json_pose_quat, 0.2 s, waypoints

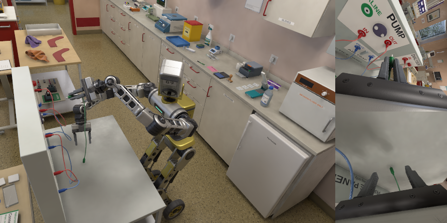R 560 -145 91, 13 48 -87, -97 26 0, 70. L 607 -32 517, 81 -41 -41, 0 -71 71, 12. Base. Camera 812 968 1168, -50 -63 -59, -83 55 11
{"right": {"position": [0.560, -0.145, 0.091], "rotation": [0.206, -0.588, 0.766, 0.157], "gripper": 0.070}, "left": {"position": [0.607, -0.032, 0.517], "rotation": [0.339, 0.821, 0.175, 0.424], "gripper": 0.012}, "base": [0.000, 0.000, 0.000]}

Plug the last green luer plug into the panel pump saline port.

{"left": {"gripper": 0.000}}
